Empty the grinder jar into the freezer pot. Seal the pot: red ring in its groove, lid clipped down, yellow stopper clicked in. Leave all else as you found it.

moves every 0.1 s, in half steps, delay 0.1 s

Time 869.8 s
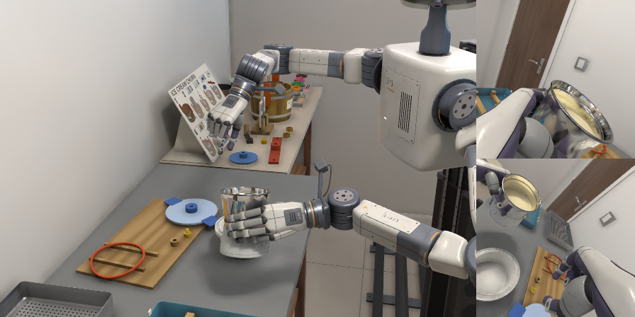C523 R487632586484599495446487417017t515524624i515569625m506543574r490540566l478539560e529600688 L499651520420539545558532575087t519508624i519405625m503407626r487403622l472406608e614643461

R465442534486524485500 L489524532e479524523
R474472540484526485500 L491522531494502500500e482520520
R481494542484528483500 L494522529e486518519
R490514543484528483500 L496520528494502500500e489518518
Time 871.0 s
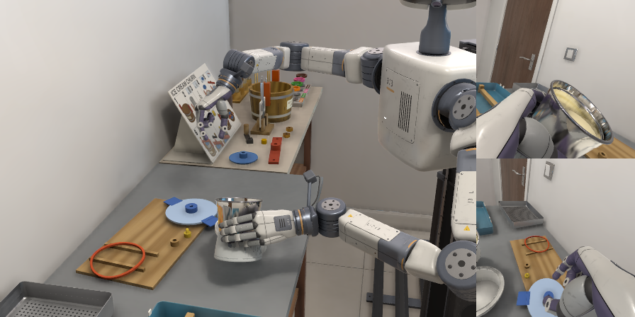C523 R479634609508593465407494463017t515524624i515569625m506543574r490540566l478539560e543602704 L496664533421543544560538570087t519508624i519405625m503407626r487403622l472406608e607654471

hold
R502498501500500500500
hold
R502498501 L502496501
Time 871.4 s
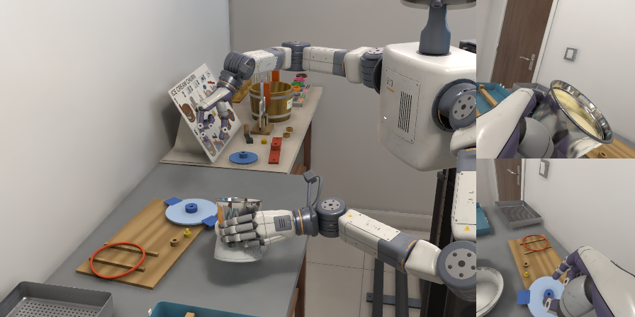C523 R479635610508593463406494465017t515524624i515569625m506543574r490540566l478539560e544602705 L496664533421543544560538570087t519508624i519405625m503407626r487403622l472406608e607654471

hold
hold
L502496501
hold
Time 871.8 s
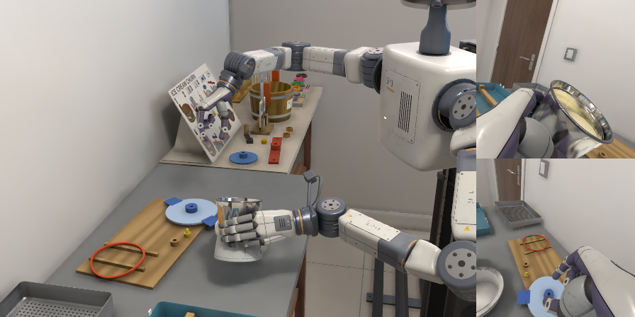C523 R479635610508593463406494465017t515524624i515569625m506543574r490540566l478539560e544602705 L496664533421543544560538570087t519508624i519405625m503407626r487403622l472406608e607654471

hold
L502496501
hold
L502496501
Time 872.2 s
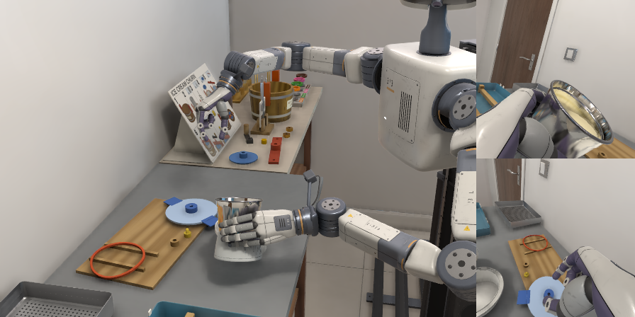C523 R479635610508593463406494465017t515524624i515569625m506543574r490540566l478539560e544602705 L496663533421543544560538570087t519508624i519405625m503407626r487403622l472406608e607654471

hold
hold
hold
hold
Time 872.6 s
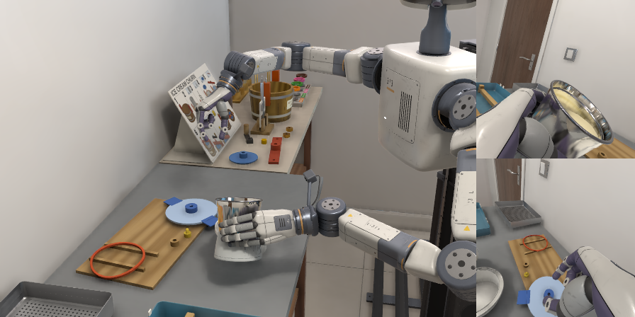C523 R479635610508593463406494465017t515524624i515569625m506543574r490540566l478539560e544602705 L496663533421543544560538570087t519508624i519405625m503407626r487403622l472406608e607654471

hold
hold
hold
L503500503487500500500
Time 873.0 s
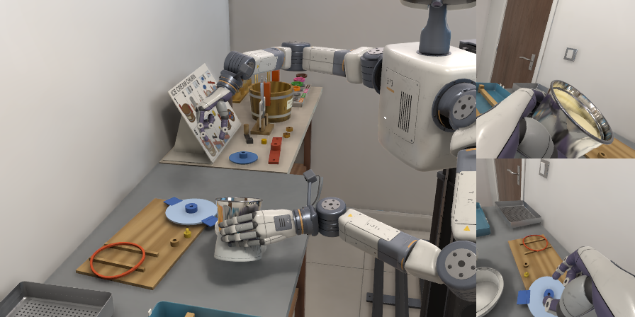C523 R479635610508593463406494465017t515524624i515569625m506543574r490540566l478539560e544602705 L496663533421543544560538570087t519508624i519405625m503407626r487403622l472406608e607654471

L504504507477498500500
L503504511469498499500
L503504511469498499500e482498505
L504502509469498499500e482496503
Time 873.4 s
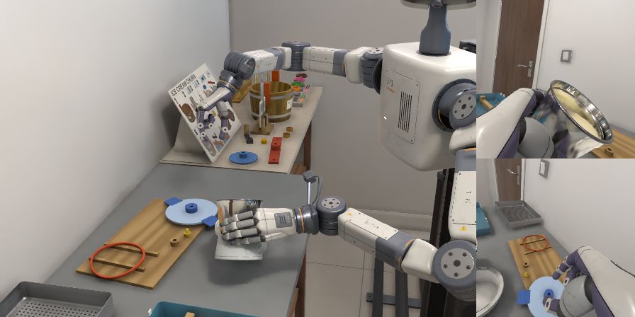C523 R479635610508593463406494465017t515524624i515569625m506543574r490540566l478539560e544602705 L496665535421550535559549564087t519508624i519405625m503407626r487403622l472406608e605654472

L504502507471498500500e484498504
L504498507472498502500
L503496505474500503500
L503494505475500501500
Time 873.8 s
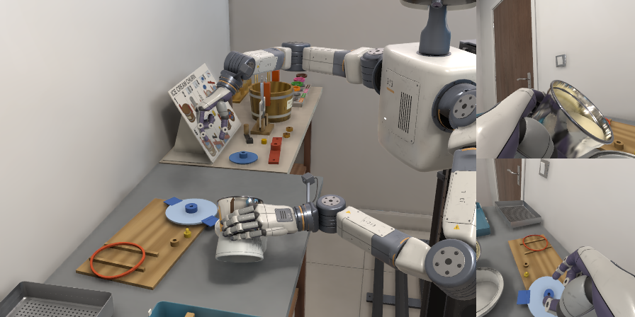C523 R479635610508593463406494465017t515524624i515569625m506543574r490540566l478539560e544603705 L496666536420555525558560554087t519508624i519405625m503407626r487403622l472406608e602654473

L503494503475500501500
L503492505477500502500
L501492504476500503500e487492500
L502492507476500503500e485492500
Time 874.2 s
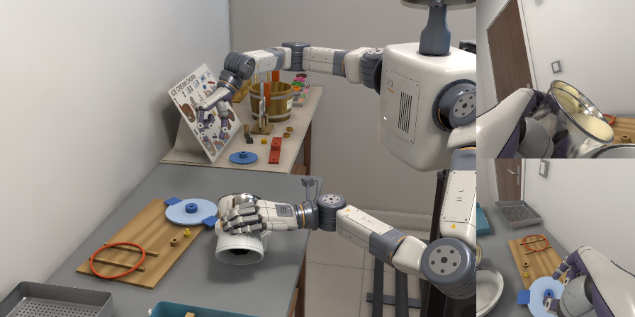C523 R479635610508593463406494465017t515524624i515569625m506543574r490540566l478539560e544603705 L497665536419558513558571541087t519508624i519405625m503407626r487403622l472406608e600654473

L502492507477500502500e487494500
L504490509477500502500e489496503
L502488509474500503500e487496502
L504490509474500503500e487496502
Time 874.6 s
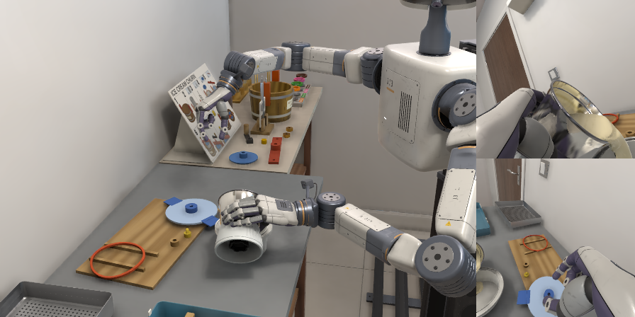C523 R479635610508593463406494465017t515524624i515569625m506543574r490540566l478539560e544602705 L497664537418558503556578528087t519508624i519405625m503407626r487403622l472406608e598653474

L503490511474500503500e486496504
L502488513474500503500
L502490513472500502500
L504488516468500501500
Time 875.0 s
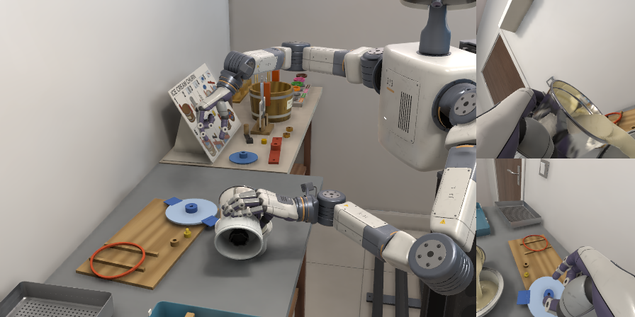C523 R479635610508593463406494465017t515524624i515569625m506543574r490540566l478539560e544602705 L497663539417556492555583513087t520508624i519405625m503407626r487403622l472406608e595652475

L503488518468500501500
L502488521466500503500
L503486524463500504500e476494510
L505484526462500503500e474492511
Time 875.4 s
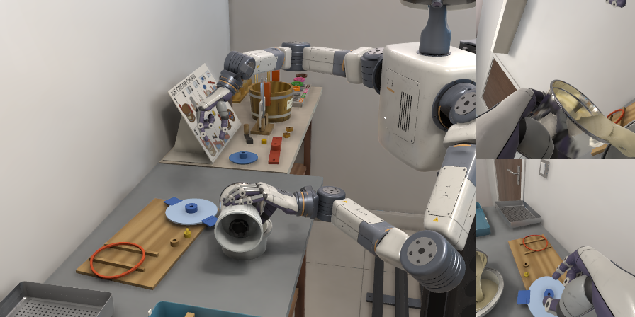C523 R479635610508593463406494465017t515524624i515569625m506543574r490540566l478539560e544602705 L497660542417551479553584493087t520508624i519405625m503407626r487403622l472407608e591652477

L504484528462500503500e473492513
L504486530462502503500e473494515
L504486530459500505500e473494515
L503486532459500505500e472494517
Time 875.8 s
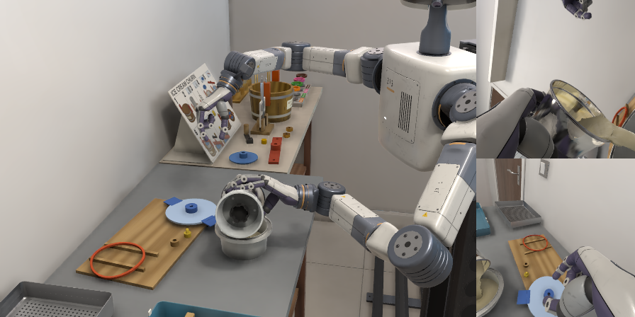C523 R479635610508593463406494465017t515524624i515569625m506543574r490540566l478539560e544602705 L498657548415541467551580470087t520508624i519405625m503407626r487403622l472407608e586650479

L503486532460500503500e474492519
L505488533460500503500e474492519
L505488533460500503500e474492519
L504492530466500503500e477494516
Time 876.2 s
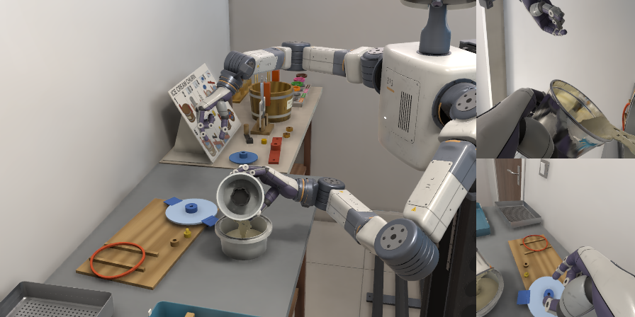C523 R479635610508593463406494465017t515524624i515569625m506543574r490540566l478539560e544602705 L498654554414528456549569447087t521508624i519405625m504407626r487403622l472407608e580649483

R500500500 L502494523472500502500
L500494513485500502500
hold
L502498501
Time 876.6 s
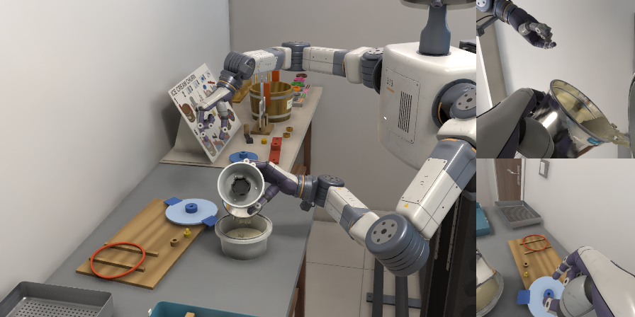C523 R479635610508593463406494465017t515524624i515569625m506543574r490540566l478539560e544602705 L498653558414519452549561437087t521508624i519405625m504407626r487403622l472407608e576648486

hold
hold
hold
L502498501498500499500
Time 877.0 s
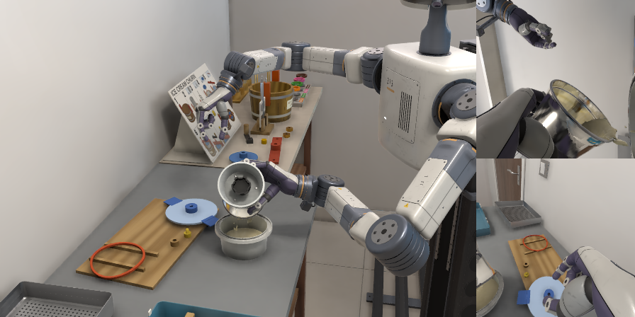C523 R479635610508593463406494465017t515524624i515569625m506543574r490540566l478539560e544602705 L498653558414519452548561437087t521508624i519405625m504407626r487403622l472407608e576648486

hold
hold
hold
hold
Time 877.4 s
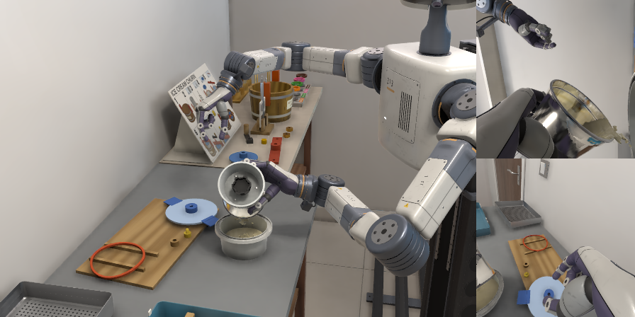C523 R479635610508593463406494465017t515524624i515569625m506543574r490540566l478539560e544602705 L499653558414519452549560436087t521508624i519405625m504407626r487403622l472407608e576648486

hold
hold
hold
L500500500
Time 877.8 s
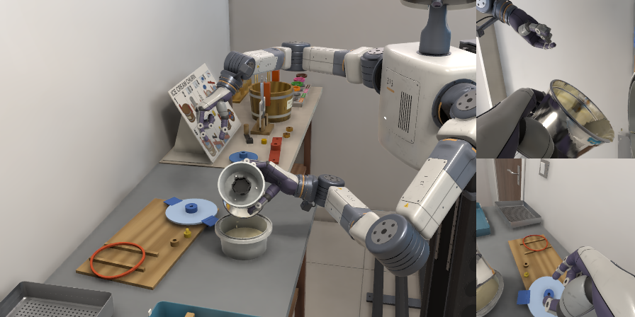C523 R479635610508593463406494465017t515524624i515569625m506543574r490540566l478539560e544602705 L498653558414519452549560436087t521508624i519405625m504407626r487403622l472407608e576648486

hold
hold
hold
hold
